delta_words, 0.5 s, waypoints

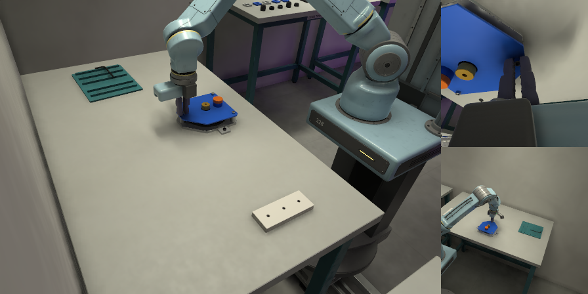R -72 494 777, 0 100 0, -84 0 -54, 7. Base. Camera 543, 4 62 78, 100 -6 0

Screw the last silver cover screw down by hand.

R right 1 down 1 near 3 tipaway 1 cw 65 close 7 B500500500
